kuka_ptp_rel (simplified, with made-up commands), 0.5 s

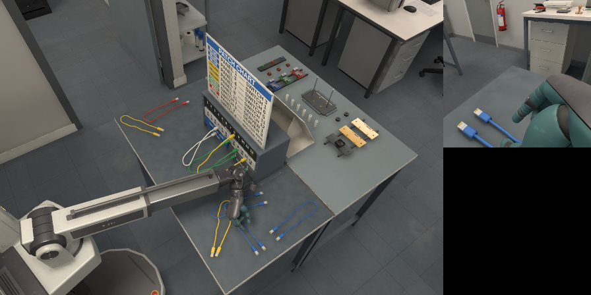R joints 24 82 270 -47 -102 166, 626 -446 71, 5 -64 -77, -100 -4 -2, 9, tips 15 28 122, 15 68 123, 6 36 87, -9 32 79, -18 32 71. Torso joints 704. Base. Camera 138 -742 1400, 44 40 -80, 67 -74 0

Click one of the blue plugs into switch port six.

PTP_REL {A1 2.48, A2 -0.57, A3 17.9, A4 1.54, A5 -2.68, A6 0.80}
GRIP(9.9)
